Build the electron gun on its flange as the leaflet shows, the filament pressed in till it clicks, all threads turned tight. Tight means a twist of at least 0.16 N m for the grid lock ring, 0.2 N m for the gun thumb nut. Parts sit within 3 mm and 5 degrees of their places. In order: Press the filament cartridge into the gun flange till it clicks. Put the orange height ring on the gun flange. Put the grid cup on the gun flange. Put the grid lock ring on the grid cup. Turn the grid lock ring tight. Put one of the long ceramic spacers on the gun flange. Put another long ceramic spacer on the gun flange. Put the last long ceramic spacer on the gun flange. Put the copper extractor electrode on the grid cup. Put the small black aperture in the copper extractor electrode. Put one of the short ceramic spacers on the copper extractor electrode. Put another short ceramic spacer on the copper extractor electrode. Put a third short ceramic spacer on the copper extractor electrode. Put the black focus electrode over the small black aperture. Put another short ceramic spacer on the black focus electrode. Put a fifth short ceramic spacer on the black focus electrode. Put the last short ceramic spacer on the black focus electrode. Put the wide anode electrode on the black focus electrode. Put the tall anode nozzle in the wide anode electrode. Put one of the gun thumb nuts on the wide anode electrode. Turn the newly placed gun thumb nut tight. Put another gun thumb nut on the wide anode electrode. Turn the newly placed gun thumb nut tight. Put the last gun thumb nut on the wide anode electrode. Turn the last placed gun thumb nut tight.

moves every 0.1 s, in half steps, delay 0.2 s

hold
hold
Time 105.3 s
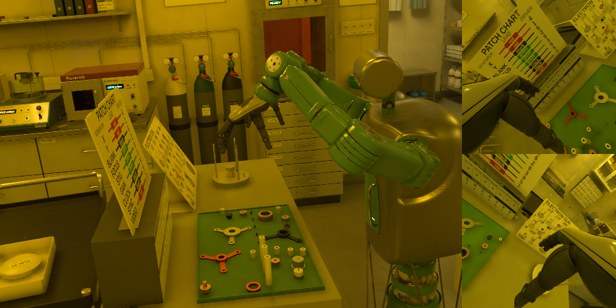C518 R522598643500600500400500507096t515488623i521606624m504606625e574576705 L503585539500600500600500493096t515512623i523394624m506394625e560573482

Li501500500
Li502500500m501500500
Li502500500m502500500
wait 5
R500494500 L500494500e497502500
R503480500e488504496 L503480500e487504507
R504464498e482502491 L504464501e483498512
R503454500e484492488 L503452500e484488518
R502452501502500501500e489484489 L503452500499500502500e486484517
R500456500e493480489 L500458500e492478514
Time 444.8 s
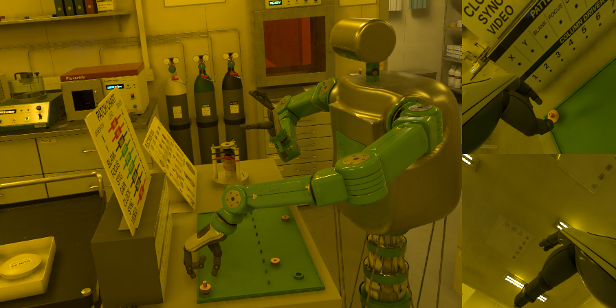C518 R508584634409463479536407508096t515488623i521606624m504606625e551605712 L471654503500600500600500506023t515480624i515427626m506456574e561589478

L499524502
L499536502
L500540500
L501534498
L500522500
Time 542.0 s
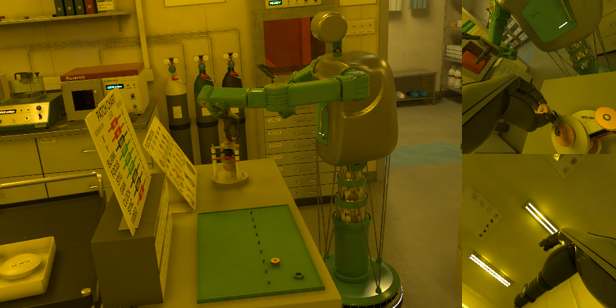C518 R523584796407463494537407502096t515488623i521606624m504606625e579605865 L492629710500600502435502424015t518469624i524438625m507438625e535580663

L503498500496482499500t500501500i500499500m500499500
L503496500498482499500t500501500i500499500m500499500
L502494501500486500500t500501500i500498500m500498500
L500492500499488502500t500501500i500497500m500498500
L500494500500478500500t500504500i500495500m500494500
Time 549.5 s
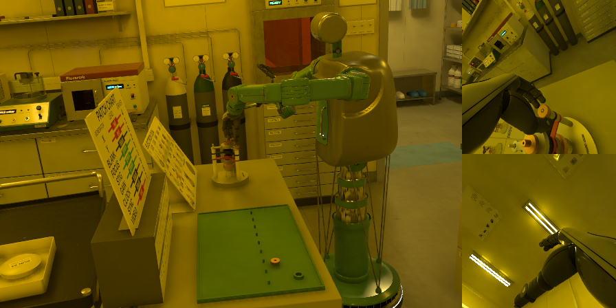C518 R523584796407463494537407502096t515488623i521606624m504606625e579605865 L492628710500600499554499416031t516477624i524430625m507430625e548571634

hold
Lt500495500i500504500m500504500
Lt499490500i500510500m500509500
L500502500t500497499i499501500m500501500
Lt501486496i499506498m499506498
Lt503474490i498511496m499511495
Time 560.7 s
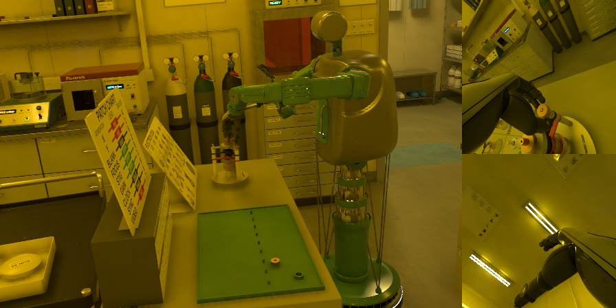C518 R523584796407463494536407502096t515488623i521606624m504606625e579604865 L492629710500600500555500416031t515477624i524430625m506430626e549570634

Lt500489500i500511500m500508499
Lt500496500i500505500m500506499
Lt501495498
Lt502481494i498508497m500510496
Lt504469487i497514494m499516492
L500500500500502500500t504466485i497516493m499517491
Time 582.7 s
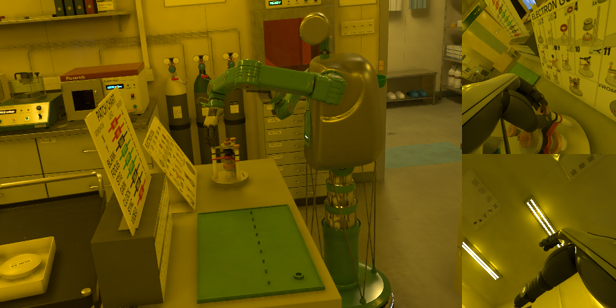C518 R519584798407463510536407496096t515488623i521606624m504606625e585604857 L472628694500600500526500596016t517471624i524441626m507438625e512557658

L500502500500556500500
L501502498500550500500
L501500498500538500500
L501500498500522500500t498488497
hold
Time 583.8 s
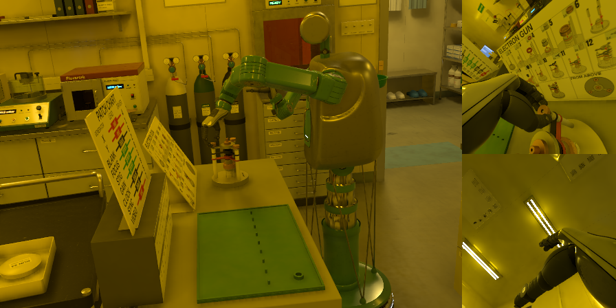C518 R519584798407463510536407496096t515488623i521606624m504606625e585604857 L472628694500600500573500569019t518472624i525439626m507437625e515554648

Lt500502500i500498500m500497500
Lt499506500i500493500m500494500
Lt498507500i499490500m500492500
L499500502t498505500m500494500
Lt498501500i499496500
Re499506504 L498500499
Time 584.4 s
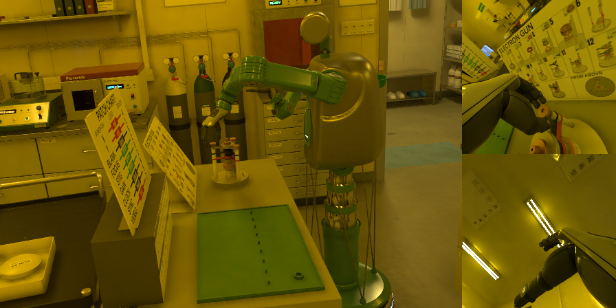C518 R519584798407463510536407496096t515488623i521606624m504606625e585604857 L472628694500600500573500569035t516479625i524429626m507429625e515554648

L497500485
L495500471
L493496467
L489500471
L480500480t501496499
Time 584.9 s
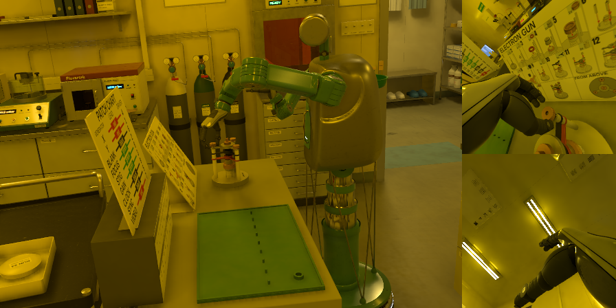C518 R519584798407463510536407496096t515488623i521606624m504606625e585605857 L471628690500600500573500569039t515482625i524428626m507428625e516555644

L474502487t501494499
L471500498t503493499
L473500509t506493500
L478500521t507495500
L486502530t508499500
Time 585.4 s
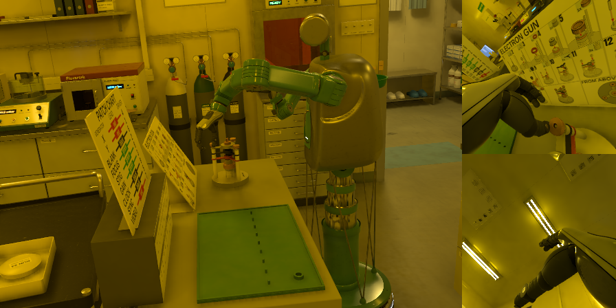C518 R519584798407463510536407496096t515488623i521606624m504606625e585605857 L465628687500600499573500569031t511474623i524428626m507428625e516556643

L498502532t507503501
L509502527t505506501
L520502520t502507502e499492514
L524502511t500506501
L526502503t497507501
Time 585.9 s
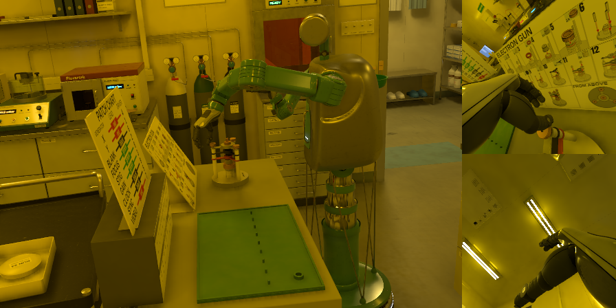C518 R519584798407463510536407496096t515488623i521606624m504606625e585605857 L465628693500600500573500569031t521474624i524428626m507428625e514556648

L525500491t496505500
L519500482501500498500t495503500
L510500477t495500500
L500500474t496498500
L491500475t497496500
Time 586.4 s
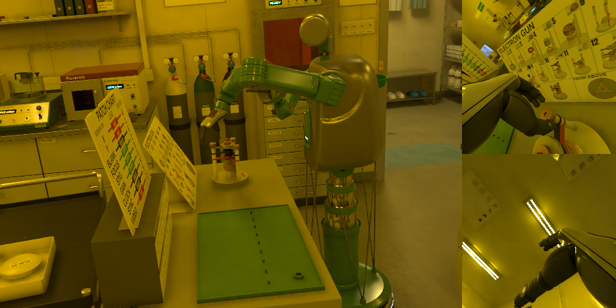C518 R519584798407463510536407496096t515488623i521606624m504606625e585605857 L471628691500600500572500569040t516483625i524428626m507428625e516555645

L484500482t499495500
L476500489t501494499
L473500499
L473500509t505494499
L478500521t506496500
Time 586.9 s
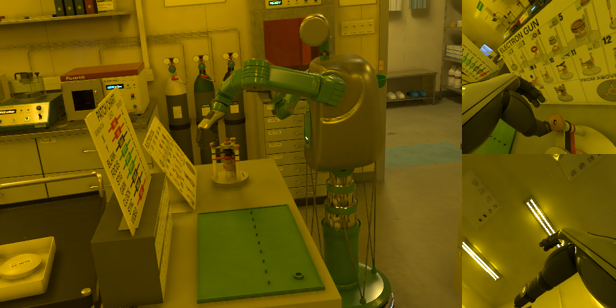C518 R519584798407463510536407496096t515488623i521606624m504606625e585605857 L467628686501600500573499569036t510479624i524428626m507428625e516556642

L488500529t508499501
L500500533t507503501e493494528
L509502530t506506501
L520502523t503508501
L526502513t500509501
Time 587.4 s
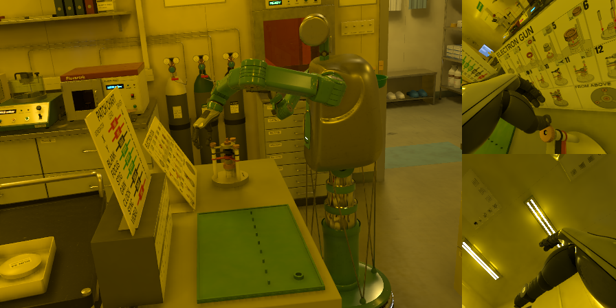C518 R518584798407463510536407496096t515488623i521606624m504606625e585605857 L464628692500600500572500569028t518471623i524428626m507428625e515556648

L526500503t498507501
L525500494t496505501
L515500494t495502500
hold
Lt497498500
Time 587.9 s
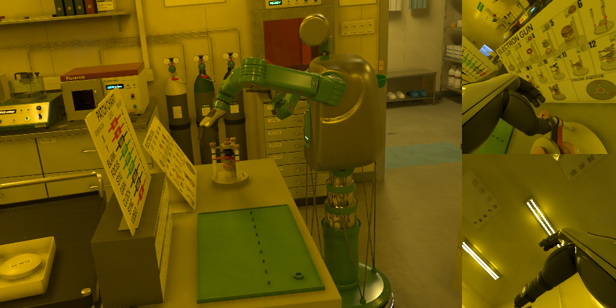C518 R519584798407463510536407496096t515488623i521606624m504606625e585605857 L470628693500600500573500569039t517482625i524428626m507428625e515555647

Lt499497500
L501500498t500496500
L504502488
L506502479t500496499
L500502474
L491502473t499494499
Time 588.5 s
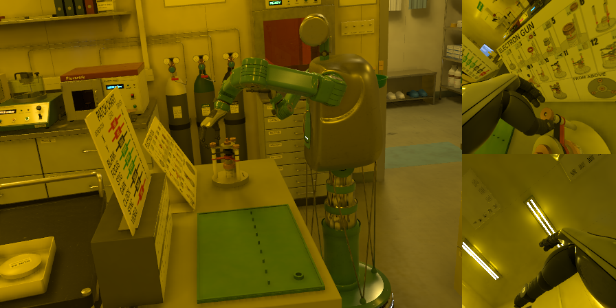C518 R519584798407463510536407496096t515488623i521606624m504606625e585605857 L471628691501600500573499569039t516482625i524428626m507428625e516555645

L482500478
L474498487t501493499
L471500498t503493499
L473500509t505494500
L478500521t506496500
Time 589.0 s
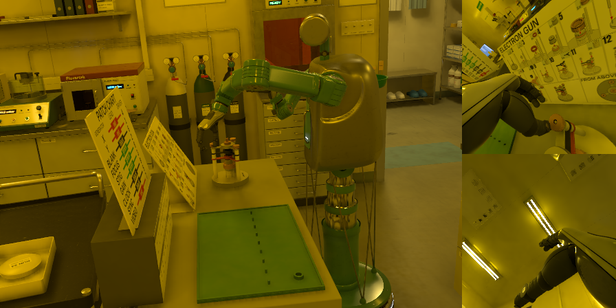C518 R519584798407463510536407496096t515488623i521606624m504606625e585605857 L467628686501600500573499569034t511477624i524428626m507428625e516556642

L488500529t506500501e491496531
L498500532t506503501
L508500529t504507501
L518502522t502509501
L524502514t500510501
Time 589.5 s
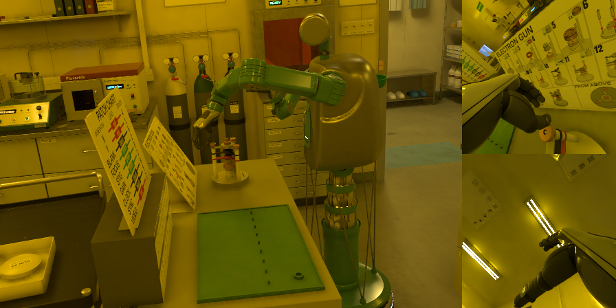C518 R519584798407463510536407496096t515488623i521606624m504606625e585605857 L464628692500600500572500569027t518470623i524428626m507428625e515556648

L528502504t497510502
L526500493t495508501
L519498482t495504501
L511500476t495501500
L501500476t497499500
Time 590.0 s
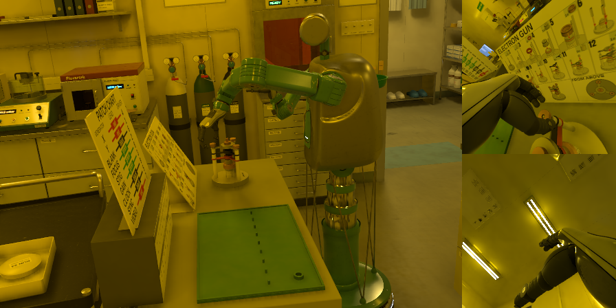C518 R519584798407463510536407496096t515488623i521606624m504606625e585605857 L470628692500600500573500569040t517483625i524428626m507428625e515555646

L492500478t498496499
L482500484t500495499
L477500487t501494499
L474500497t503494500
L473500509t505494500
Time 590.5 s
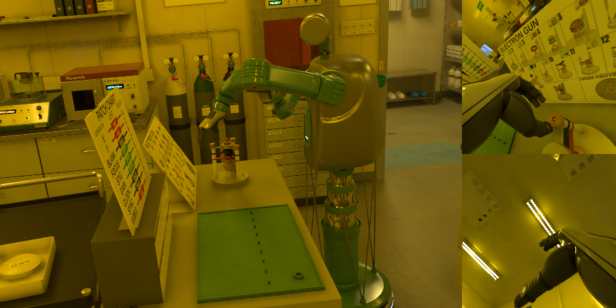C518 R519584798407463510536407496096t515488623i521606624m504606625e585605857 L468628687501600500573499569039t511482624i524428626m507428625e517556642

L478500521t507495500
L486500530t508498500e492496529
L498502532t508502501
L509502530t506506501
L520500523t503508501
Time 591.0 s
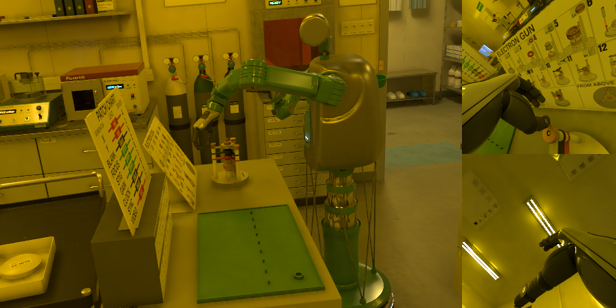C518 R518584798407464510536407496096t515488623i521606624m504606625e585605857 L464628691501600500573499569027t516470623i524428626m507428625e515556647

L524500514t500509501
L528502504t497509501
L527502495t495508501
L515500494t495505501
L505500497t495501500
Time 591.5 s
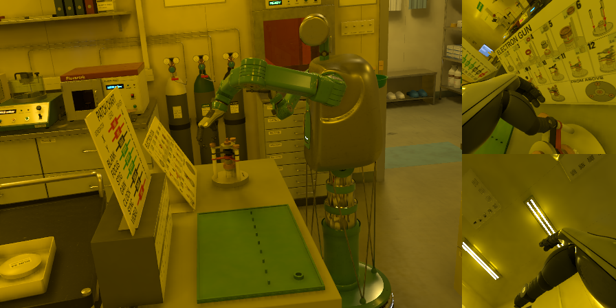C518 R519584798407463510536407496096t515488623i521606624m504606625e585605857 L470628693500600500572500569039t518482625i524428626m507428625e515556647

Lt498498500
Lt499496500
L501500498
L503500490t500497500
L505500481t500497499
L500500474t500496499
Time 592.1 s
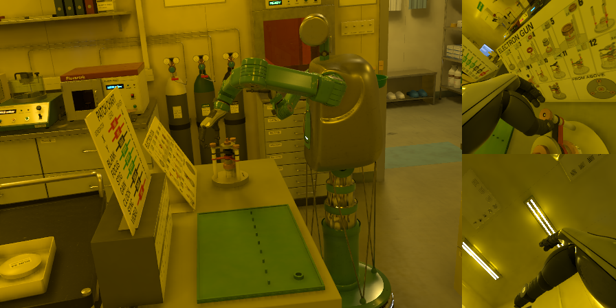C518 R519584798407463510536407496096t515488623i521606624m504606625e585605857 L470628693500600500573499569038t515481625i524428626m507428625e515556646

L493500474t499494499
L482500478t499493499
L474500487t501492499
L471500498t503491499
L473500509t505492499
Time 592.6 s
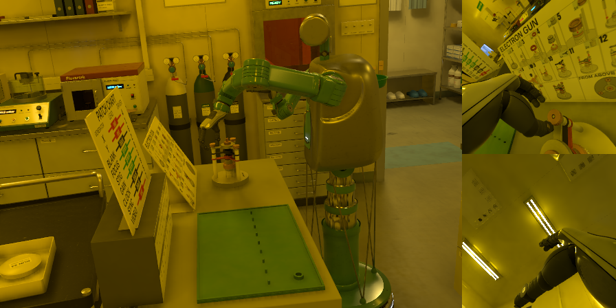C518 R519584798407463510536407496096t515488623i521606624m504606625e585605857 L469628687501600500573499569039t512482624i524428626m507428625e517556642

L478500521t506495500e493496525
L488500529t506500501
L499500530t505503501
L509500527t504506501
L517502521t502509501
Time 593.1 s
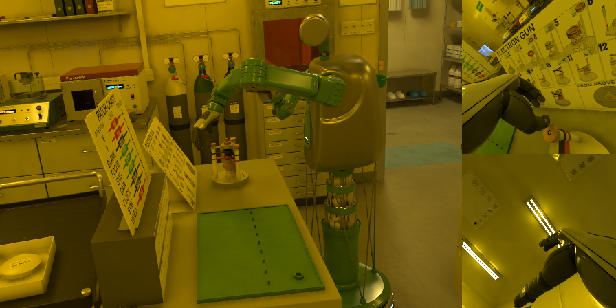C518 R519584798407463510536407496096t515488623i521606624m504606625e585605857 L464628691501600500573500569026t516469623i524428626m507428625e515556647

L524502514t500511502
L529502505t497511502
L528500494t495509501
L519500482t495505500
L511500476t495502500
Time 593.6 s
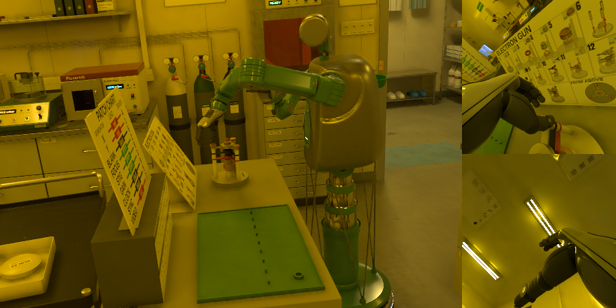C518 R519584798407463510536407496096t515488623i521606624m504606625e585605857 L469628694500600500573500569037t519480625i524428626m507428625e515556647

L501500476t497500500
L493500477t498497500
L484500482t499496500
L476500489t500495500
L473500499t502494499
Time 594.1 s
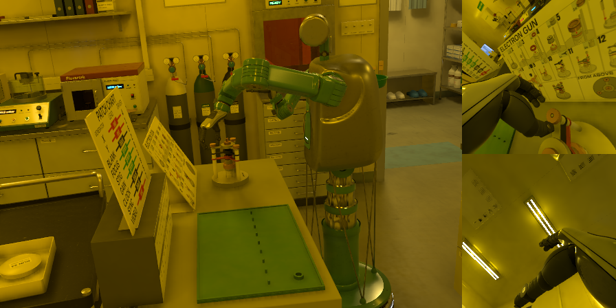C518 R519584798407463510536407496096t515488623i521606624m504606625e585605857 L470628688501600500573499569041t513484625i524428626m507428625e517556642

L474500510t504495499
L480500520t507495500
L488500529t509498500e491496531
L498500534t509502501
L509502530t507506501
